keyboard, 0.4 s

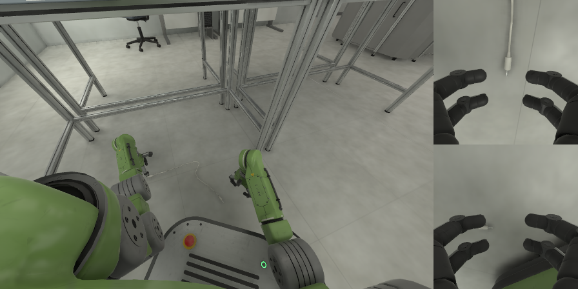R 129 705 301, 1 100 0, 69 -1 -73, 46, tips 19 -31 131, 18 31 130, -18 31 130, -18 -31 130. L -439 777 441, 1 100 0, 39 0 -92, 46, tips 18 31 131, 18 -31 131, -18 -31 131, -18 31 131. Base. Head 14 50. Camera 857, 0 77 64, 100 0 0

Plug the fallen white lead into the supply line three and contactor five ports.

R> a11 f4 q9 L> a1 x1
